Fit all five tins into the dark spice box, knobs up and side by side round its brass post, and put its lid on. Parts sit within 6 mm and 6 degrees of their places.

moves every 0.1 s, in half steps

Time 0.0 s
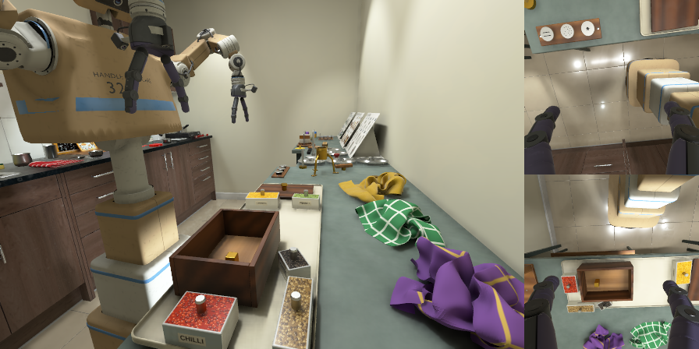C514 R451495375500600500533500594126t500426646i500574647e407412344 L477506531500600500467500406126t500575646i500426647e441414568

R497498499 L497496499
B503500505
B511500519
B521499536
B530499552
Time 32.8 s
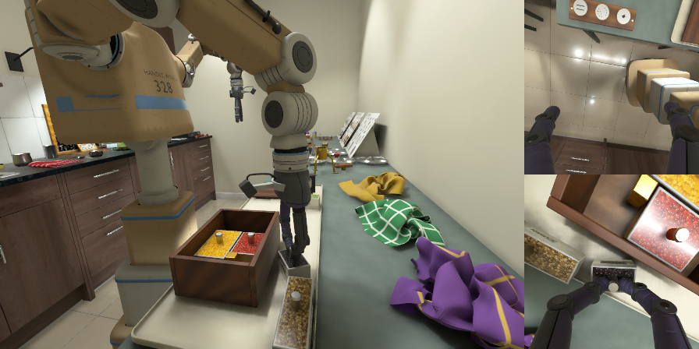C514 R511561349500600500476500597008t500490646i500514646e469459332 L474506548500600500496500400126t500575646i500426647e429415574

Rt500525484i500463476
R498494500t500525485i500462476
R496484501
R498468498t500519490i500469483
R498448498t500513494i500477489
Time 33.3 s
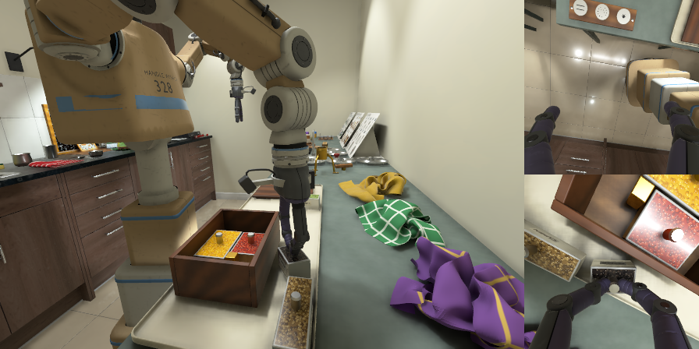C514 R511558349501600500476500597006t500491645i500514646e469458331 L474506548500600500496500400126t500575646i500426647e429415574

R496434499500502500500t500510496i500481492
R487416498500510500500t500512495i500479491e483450485
R473410495502518500500t500515492i500476488e474450478
R444426486502530502500t500518490i500472485e454464460
R421456480502542502500t500521489i500469482e439484448
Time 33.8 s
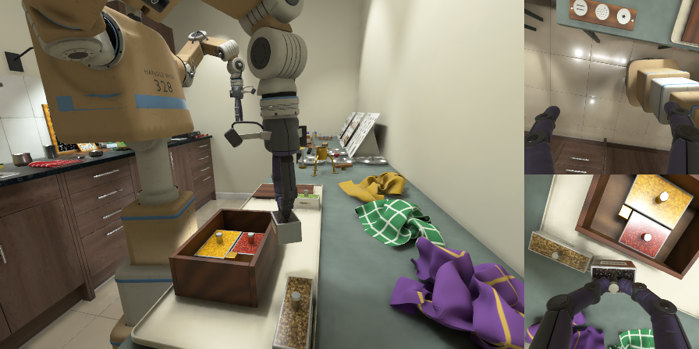C514 R506539347501600500488500599007t500491645i500514646e461447324 L474506548500600500496500400126t500575646i500426647e429414574

R414484477502548502500t500522487i500465479e438500451
R425500481502546502500t500525486i500462476
R444512486502538502500
R466516492502524502500t500524486
R481512497500512502500
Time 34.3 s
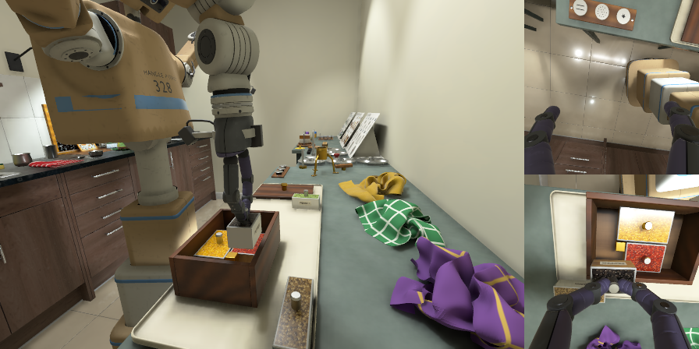C514 R490539343501600502523498597006t500491645i500514646e448449314 L474506548500600500496500400126t500575646i500426647e429415574

hold
hold
hold
R497502496504500499500t500519490i500469483
R497508494506498499500t500516492i500473486
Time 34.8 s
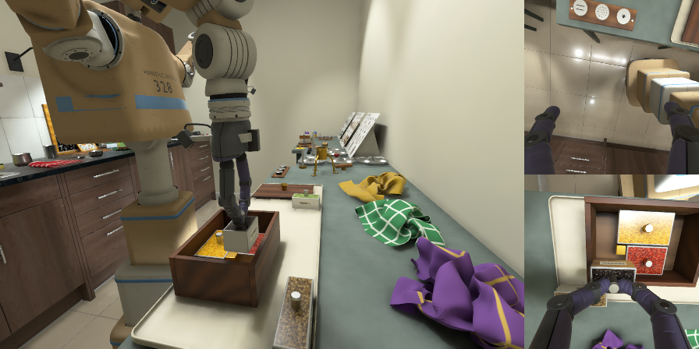C514 R489540343501600502525498597006t500491645i500514646e448450313 L474506548500600500496500400126t500575646i500426647e429414574

R497514494t500513494i500477489
R497520496t500512495i500480491
R499526496t500510496i500482492
R501528496i500483493
R499524496t500509496i500484493
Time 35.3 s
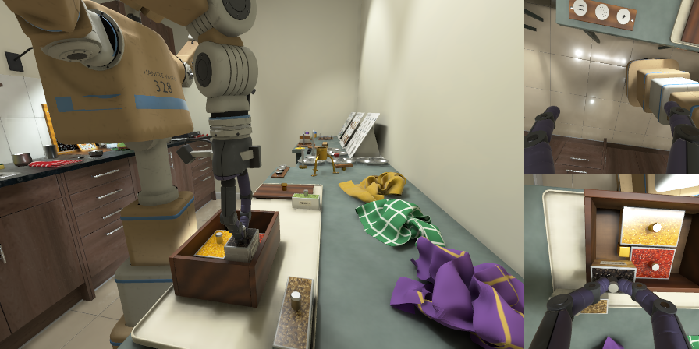C514 R489547341501600504524496597007t500490646i500514646e448453313 L474506548500600500496500400126t500575646i500426647e429415574

R498520498i500485494
R496520501
R498520500t500509496i500486494
R498522500t500508496
R498522500498500500500
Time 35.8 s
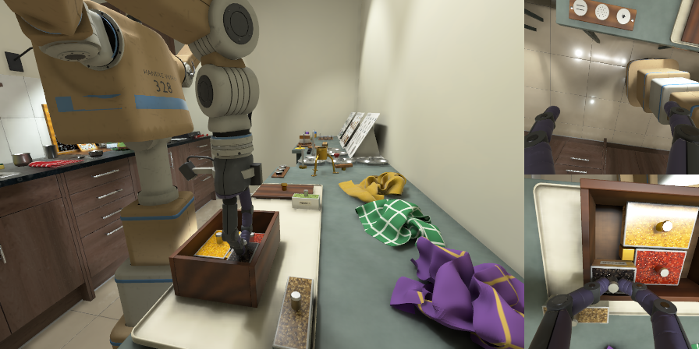C514 R489553341501600504524496597008t500490646i500514646e449456314 L474506548500600500496500400126t500575646i500426647e429415574

R498520502490500502500
R501514504480500504500t500508497
R499512504475500507500i500487494
R499510504473500507500i500487495e559498546
R498510502474500505500
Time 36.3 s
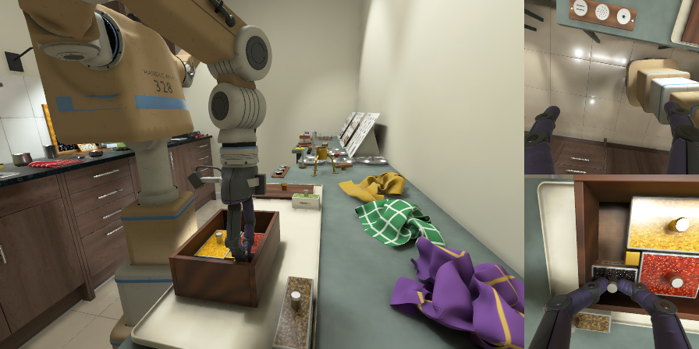C514 R489557342497600491524510597008t500489646i500513646e459457321 L474506548500600500496500400126t500575646i500426647e429414574

R498508502478500504500
R496504501487502505500
hold
hold
R497500496t500507497i500491497
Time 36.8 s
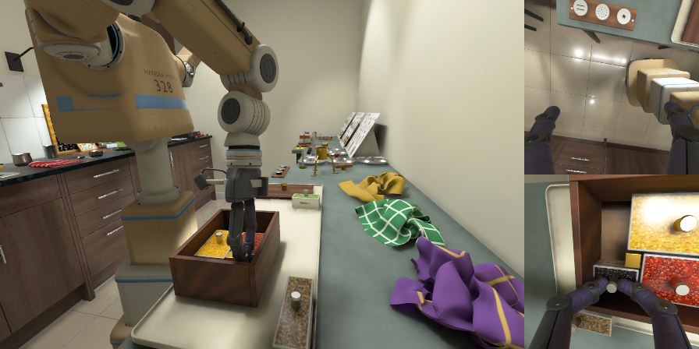C514 R489559342494597478524523594008t500488647i500513646e465458327 L474506548500600500496500400126t500575646i500426647e429414574

Rt500502499i500497499
Rt500499500i500501500
Rt500497500i500503500
Rt500497500i500503500
hold
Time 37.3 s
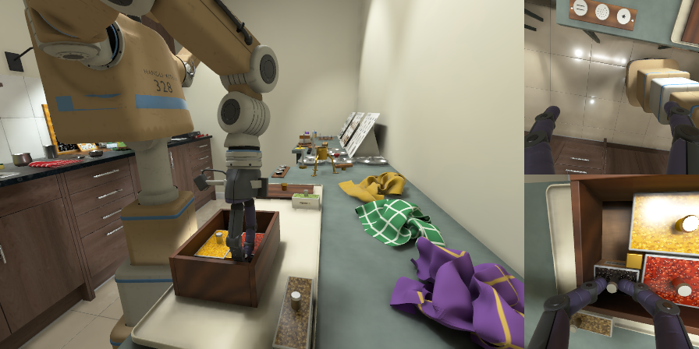C514 R489559342494597478524523594014t500485647i500516645e465458327 L474506548500600500496500400126t500575646i500426647e429414574

R498494500
R498480500
R500460498t500494500i500504501
R510442486502500500500i500503501
R523434471506500499500t500496499
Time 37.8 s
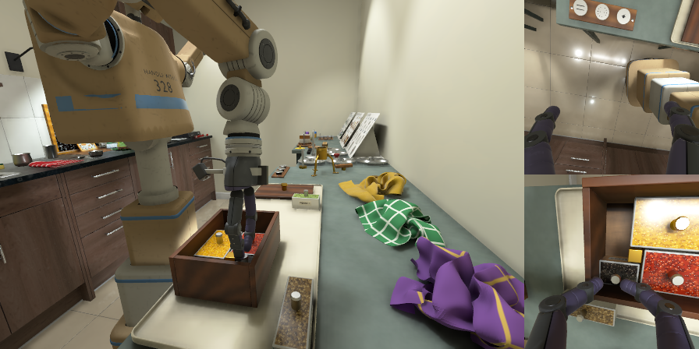C514 R490552341494597478524522595023t500480647i500519646e463454325 L474506548500600500496500400126t500575646i500426647e429414574

R544448443511500496500
R561474421517500495500i500501500
R564496417521500494500
R557510426523500494500
R539518448517500493500
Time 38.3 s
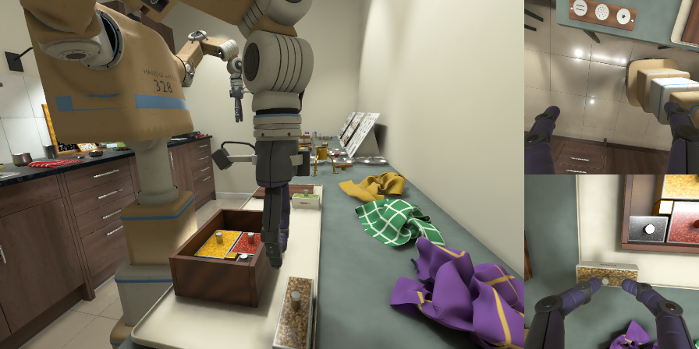C514 R505547324498600495525506597025t500479646i500520646e459453321 L474506548500600500496500400126t500575646i500426647e429414574

R523522469511500494500
R510516486
hold
R498498502500500498500
hold
